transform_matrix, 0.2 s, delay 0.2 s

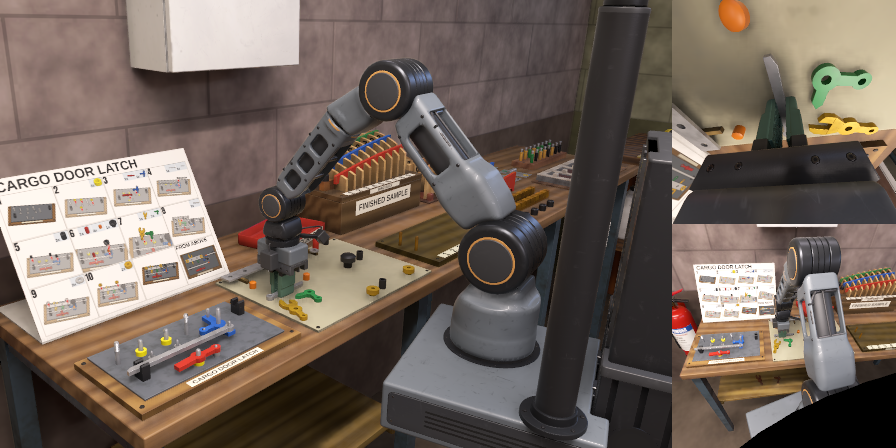R 503 -66 13, 0 0 -100, -97 25 0, 9. Base. Camera -83 941 562, 40 -86 -33, -90 -43 3
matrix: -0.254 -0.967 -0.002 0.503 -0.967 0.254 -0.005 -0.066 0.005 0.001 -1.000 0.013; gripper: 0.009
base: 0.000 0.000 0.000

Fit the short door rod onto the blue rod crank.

matrix: -0.254 -0.967 -0.002 0.505 -0.967 0.254 -0.005 -0.058 0.005 0.000 -1.000 0.055; gripper: 0.000
